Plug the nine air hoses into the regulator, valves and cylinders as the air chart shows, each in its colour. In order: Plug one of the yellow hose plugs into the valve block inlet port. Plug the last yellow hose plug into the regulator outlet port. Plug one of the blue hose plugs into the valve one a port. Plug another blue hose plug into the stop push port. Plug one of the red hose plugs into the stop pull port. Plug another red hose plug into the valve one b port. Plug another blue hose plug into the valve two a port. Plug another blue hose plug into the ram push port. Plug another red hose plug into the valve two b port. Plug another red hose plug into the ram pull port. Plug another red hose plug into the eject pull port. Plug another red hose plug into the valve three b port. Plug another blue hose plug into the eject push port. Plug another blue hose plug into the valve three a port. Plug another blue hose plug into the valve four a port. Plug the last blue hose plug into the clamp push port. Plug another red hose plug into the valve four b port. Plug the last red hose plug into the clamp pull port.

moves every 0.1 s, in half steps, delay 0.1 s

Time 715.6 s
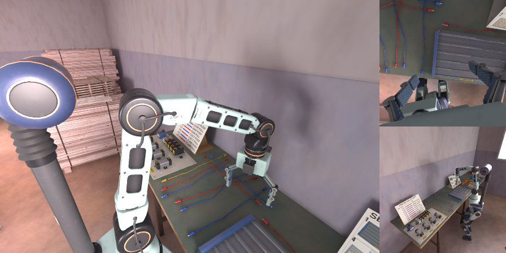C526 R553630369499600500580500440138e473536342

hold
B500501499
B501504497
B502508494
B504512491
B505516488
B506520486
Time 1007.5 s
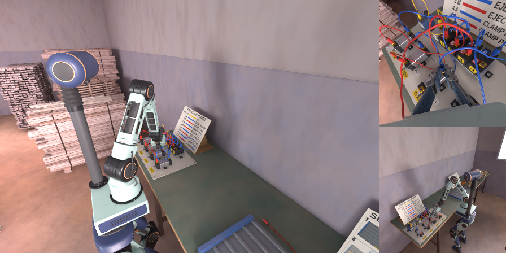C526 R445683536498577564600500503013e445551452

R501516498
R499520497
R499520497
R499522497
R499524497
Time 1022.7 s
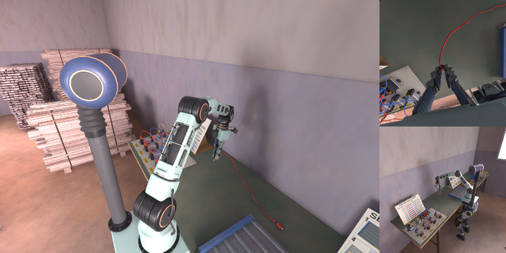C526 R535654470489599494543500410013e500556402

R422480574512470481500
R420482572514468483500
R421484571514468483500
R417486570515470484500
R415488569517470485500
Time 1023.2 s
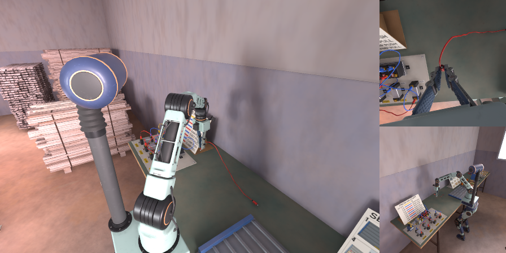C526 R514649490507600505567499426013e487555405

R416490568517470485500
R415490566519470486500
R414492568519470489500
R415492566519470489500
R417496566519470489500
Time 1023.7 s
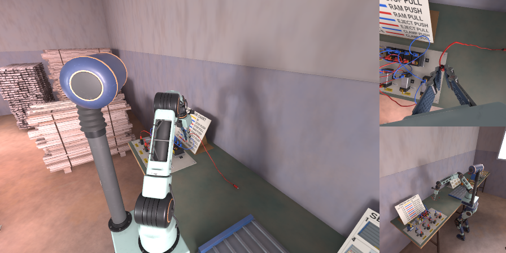C526 R491646509515596524585499448013e477555408

R420498562521468490500
R428504556520470494500
R440516549518472495500
R461550539519472496500
R482580529522472495500
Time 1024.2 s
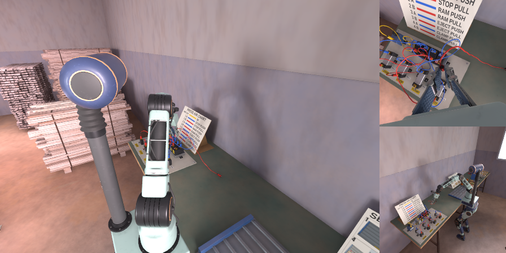C526 R471649524513589544596499473013e472558411

R498596522524472496500
R501592520523476498500
R503574514517480499500
R502550508513486499500
R505528503507494500500
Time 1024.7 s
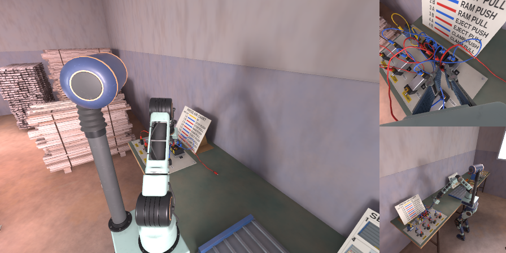C526 R470671530503579561600500495013e472563417

R502512501504498500500
R503504499
hold
hold
hold
hold
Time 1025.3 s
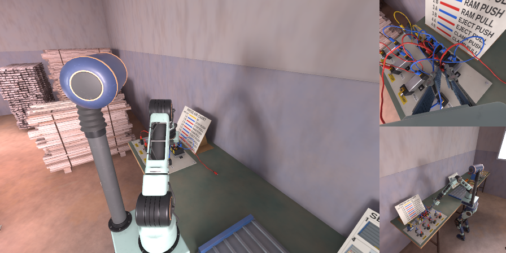C526 R470673530502577564600500497013e471564417

R500510500498500499500
R500518500
R502516501
R502510504
R506504506
R510504511
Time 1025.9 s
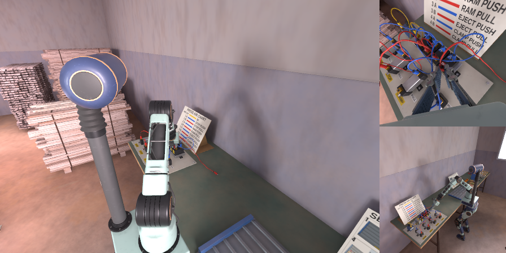C526 R471677530503578563600499497013e471566419

R511502512
R510502511
hold
R503502502
R502504501
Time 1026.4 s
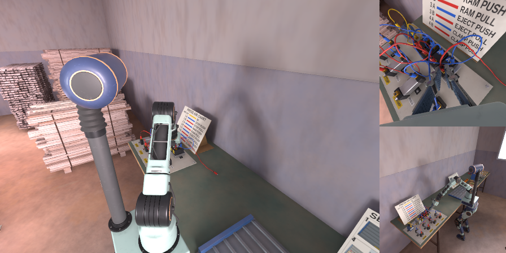C526 R473677533503578563600499497013e473567421

R502508501
R500512500
R501516498
hold
R501512498
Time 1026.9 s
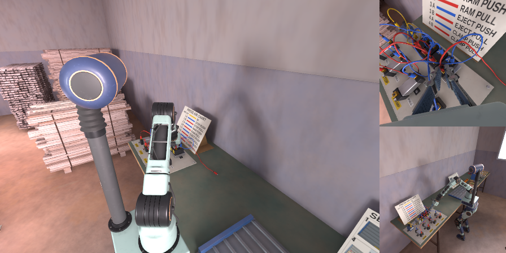C526 R473679533502577564600499497013e473568421

hold
hold
R499518497
R499524497
R500528496
R500530496
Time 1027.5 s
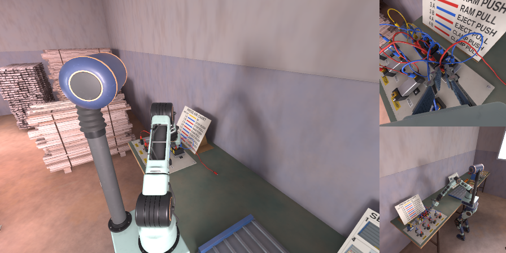C526 R473679533502576565600499497013e472569421

R500534496496500500500
R500536496
hold
hold
R502516497
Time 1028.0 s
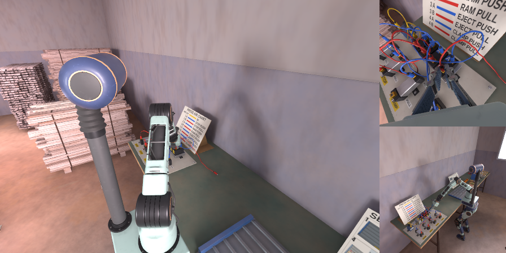C526 R473681533502575566600499497013e470569422

R501506498
R502500501
R502496501
R502494501
hold
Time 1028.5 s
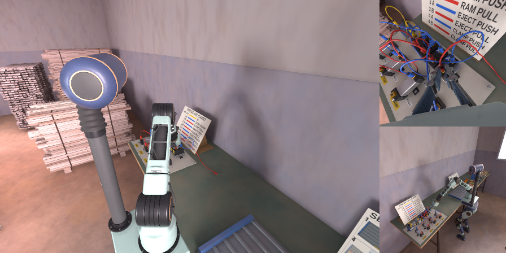C526 R473681533502578563600499497013e473569422

hold
R500498500500500500510
R500500500500500500508
hold
R499502497
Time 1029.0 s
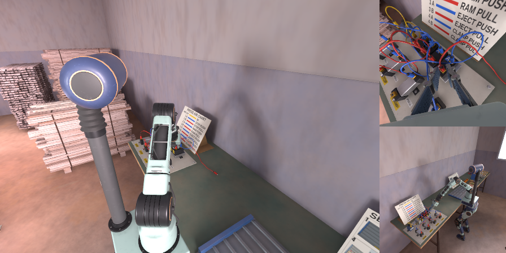C526 R473680533502578563600499497021e473569422

R500484486
R498462473498498499500
R498434477488494500500
R502412489477490499500
R510400495469486499500
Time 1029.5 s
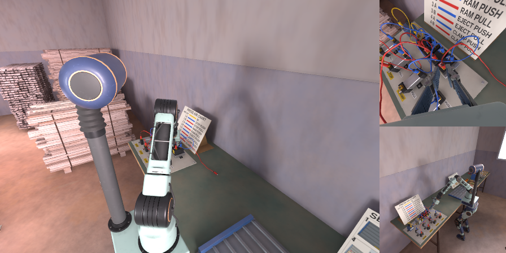C526 R473667529501582557600498501021e481563416

R510400488467482500515
R515414481468480498500
R521428475468480498500
R527452470469480497500
R533474464469480497500
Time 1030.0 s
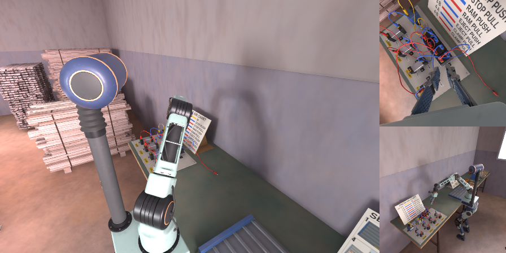C526 R478646523496595530598499518021e491565416

R540494459468480494500
R546510458469480492500
R550526456470478491500
R554538456469478489500
R556546457470480488500
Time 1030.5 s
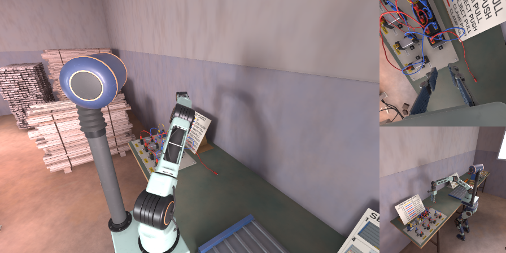C526 R490649512499600502593500537036e493575423

R556552457470480488500
R557554456473478487500
R558554458474478485500
R558554458473480483500
R557554463474480481500
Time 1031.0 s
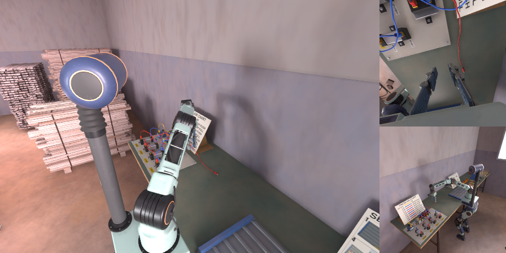C526 R506663501514597478584500555036e493585429

R557552467476478482500
R555548469476478482500
R553546472477480480500
R552546474476480478500
R551544480479480477500
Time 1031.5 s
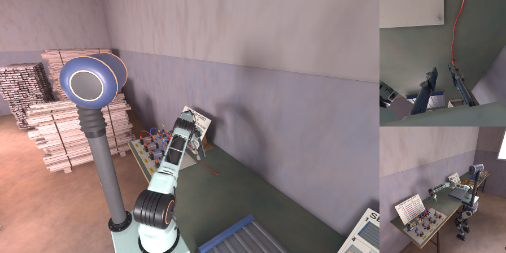C526 R521676492536585462571501570036e491595434

R547542485479478477500
R541540488480478475500
R532536494482478476500
R522530502485480479500
R513522509490484482500
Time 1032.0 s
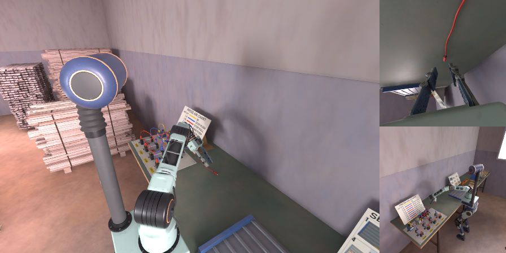C526 R531686490560568458557501582036e486606438

R506514506493488488500
R501506503496494495500
R502502501
hold
hold
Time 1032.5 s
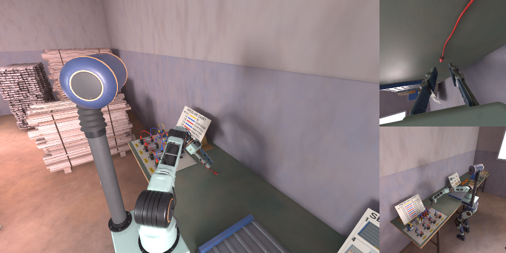C526 R532688491566563459552501585036e483610439

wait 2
R513516491500498500500
R525532483500496500500
R532540480502496501500
R531538482502496501500
R526532486502496501500
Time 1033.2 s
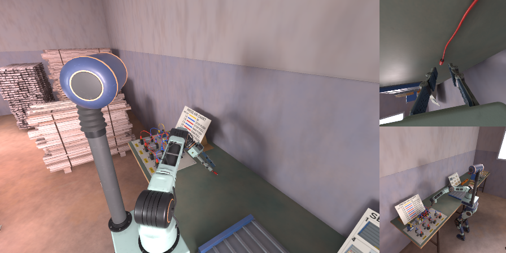C526 R537695488566564461550501587036e487608438

R519526489
R512516493
R504510498
R500508500
R499508502
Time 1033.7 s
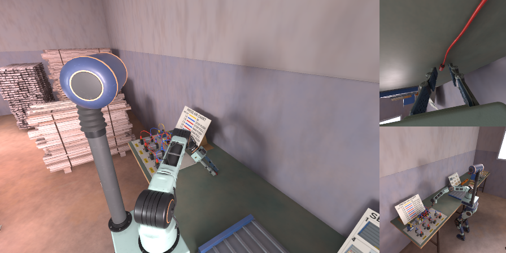C526 R540700486567564462549501587036e489609438

hold
R500508500
R500508500500500500490
R500508500500500500490
R499508502499500502490
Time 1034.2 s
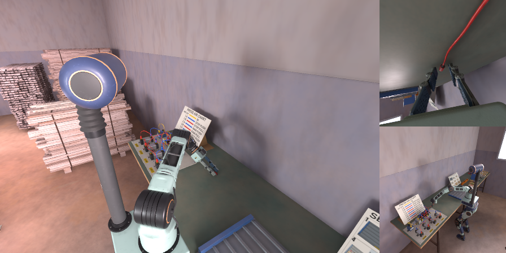C526 R540700486567563462549500587030e488609438

R500508500499500502490
R498508499502498501490
R497506498501500503481
R497506498499500502500
R498506499
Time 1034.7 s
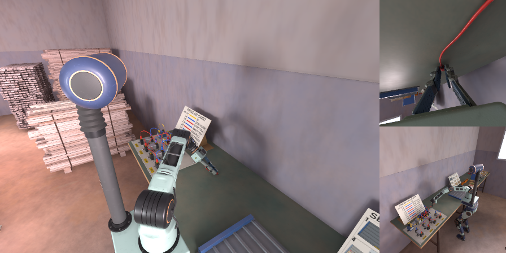C526 R541700486567564462549500587013e489609438

hold
hold
hold
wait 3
R497478498503502507500
R491448496505506510500
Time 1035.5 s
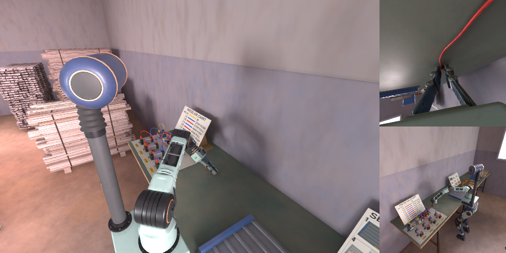C526 R540700486567564462549501587013e489607438

R470424491511514516500
R447424483514520523500
R425432476514522523500
R410448471513522520500e507428467
R399458473513522518500
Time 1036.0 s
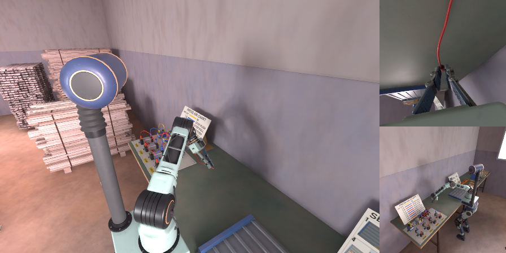C526 R528682482550578462560500580013e492585429

R396460476513522518500
R397460484513522518500
R396456492517522518500
R398454503519522519500
R396450510520522520500
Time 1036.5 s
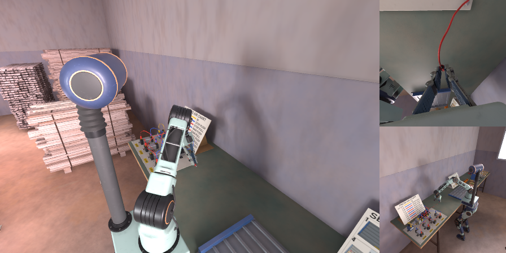C526 R500671477530590467575499567013e489570420

R399448516521520518500
R403446521524520518500
R404446524526518519500
R405444529526518519500
R407448533525518516500
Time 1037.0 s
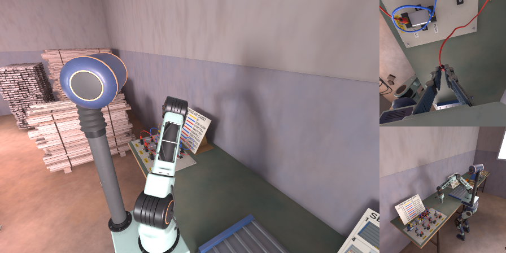C526 R474657482510598485585499552013e484559411

R406450539528520516500
R409454546529520514500
R409458553529520514500
R412468563530518512500
R416478572530520509500
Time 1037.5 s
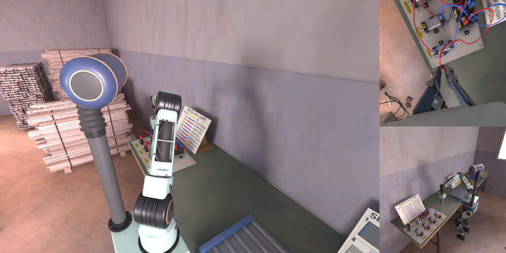C526 R449644495497599510594500535013e477554407

R427492581528520508500
R436508589526518507500
R447530590526518507500
R456550583530520505500
R465574566533522504500
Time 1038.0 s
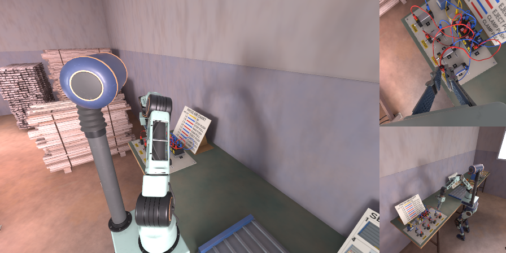C526 R431646517494594534598500517013e467561415

R474592545534520503500
R485600524533518500500
R495598508529516499500
R498582499523512501500
R502558497517508499500
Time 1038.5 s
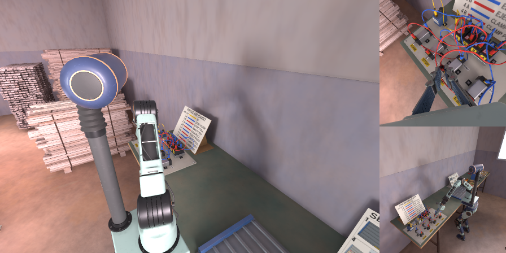C526 R425671525500580559600500500013e447566415

R503530495
R503514495
R504504500501500498500
hold
hold
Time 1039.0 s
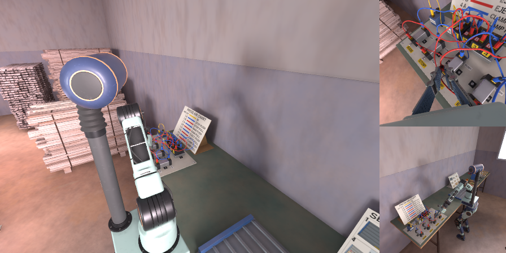C526 R426676525502577564600499498013e440568413

R501500498
hold
hold
R502512501
R503522502
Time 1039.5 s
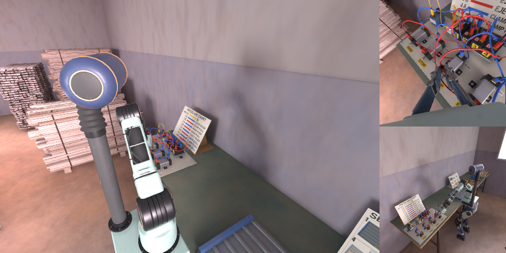C526 R426677525502577564600499498013e440568414

R503526502
R500520500
R498514499
R498514499
R501516498
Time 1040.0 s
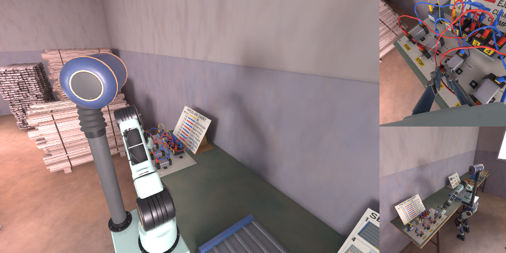C526 R426682525502577564600499498013e437571415

R501516498
R501514498497500501500
hold
R501512498
hold
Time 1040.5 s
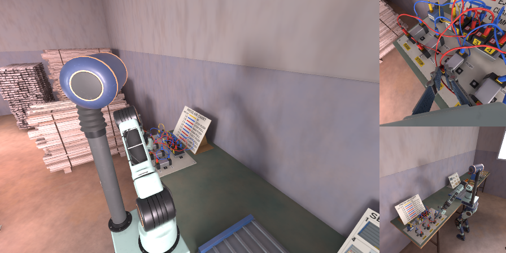C526 R426683525502576565600500498013e436571415

R501514498
R501518498
R502522497
R500528496
R500532496
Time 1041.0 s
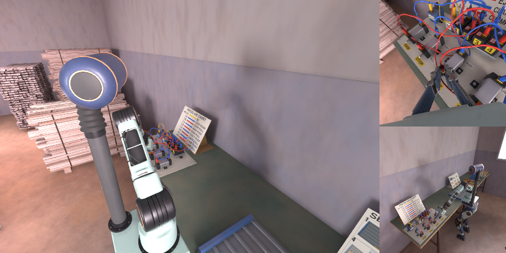C526 R426683525501576565600500498013e435572415

R500534496
R500536496
R502528494
hold
hold
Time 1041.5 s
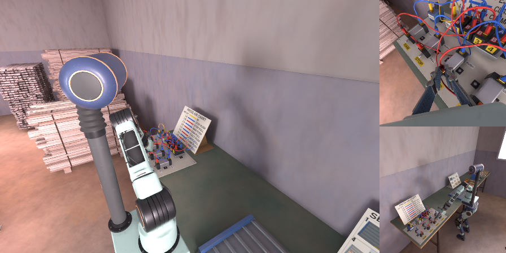C526 R426685525501575566600500498013e433573414

R502516497
R501506498
R500500500
R500496500
R500494500
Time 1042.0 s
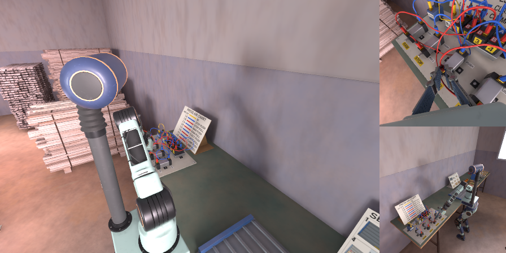C526 R426685525502577564600499498013e436572415

hold
hold
R500498500500500500510
R500500500500500500508
hold
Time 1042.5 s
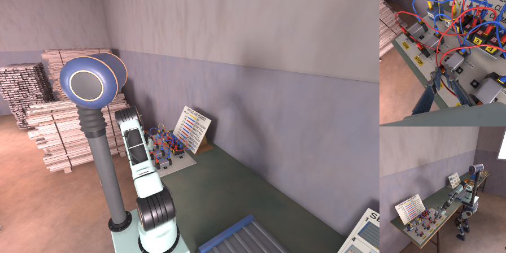C526 R426684525502577563600500498021e437572416

R499500497
R499482483
R498460473500498500500
R500430478500490500500
R504408493500480500500
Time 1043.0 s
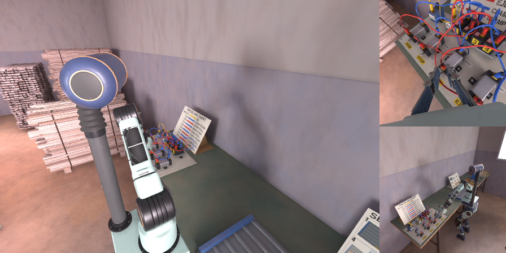C526 R425676521500577564600500501021e441565411

R511396498504472500500
R515400495509466501539
R519416493515464503500
R528438494518466505500
R537456483519470507500
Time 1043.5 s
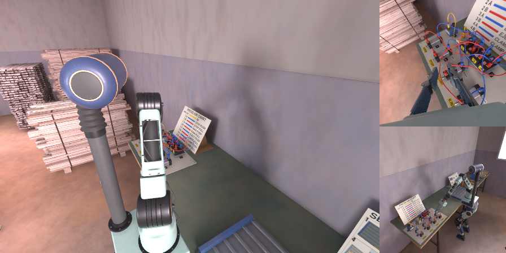C526 R430653520480570568596499529042e467552404

R547460471518474509500
R555460452509486504500
R558458440498498499500
R555460429486510496500
R561460423478518493500
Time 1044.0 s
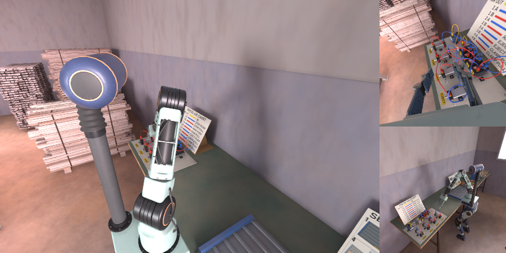C526 R444642506473567569593500537060e489545390

R551464416474522493500
R539468413472522492500
R518484428475522494500
R501498451481522497500
R493506474487518499500
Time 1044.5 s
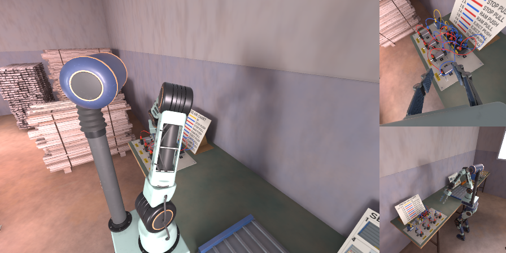C526 R452635487490581557599500517060e488539373

R494504491
R497502498497504501500
hold
R500500500
hold
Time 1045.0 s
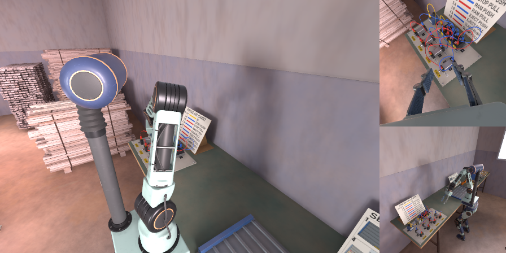C526 R451636485493583555599500512060e486539374

hold
hold
hold
hold
hold
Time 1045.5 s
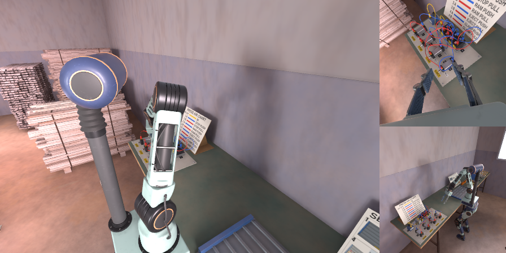C526 R451636485493583555599500512060e486539374

hold
hold
hold
hold
hold
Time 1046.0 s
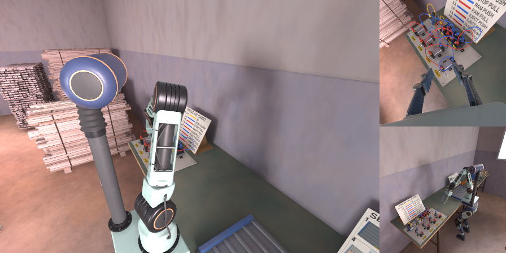C526 R451636485493583555599500512060e486539374

done
